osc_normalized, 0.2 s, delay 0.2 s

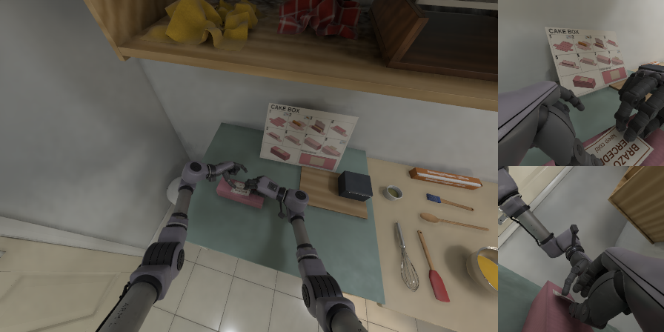R 551 3 93, 28 73 -62, 28 55 78, 16, tips 14 29 124, 22 60 127, 5 60 125, -11 41 62, -27 38 55. L 611 47 88, -20 -58 -79, -85 51 -16, 52, tips 16 -1 125, 25 -92 125, 5 -44 74, -11 -40 66, -27 -37 60. Base. Head 0 57. Camera 230 0 787, 54 0 -84, 0 -100 0

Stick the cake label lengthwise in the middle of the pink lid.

[0.000, 0.000, 0.000, 0.000, 0.000, 0.000, 0.62, -0.002, 0.011, 0.002, 0.000, 0.000, 0.000, 0.000, 0.000, 0.000, 0.000, 0.000, 0.000, 0.000, 0.000, 0.000, 0.000, 0.000, 0.000, 0.000, 0.000, 0.000, -0.09, -0.004, -0.001, -0.006, 0.000, 0.000, 0.000, 0.000, 0.000, 0.000, 0.000, 0.000, 0.000, 0.000, 0.000, 0.000, 0.000, 0.000, 0.000, 0.000, 0.000]
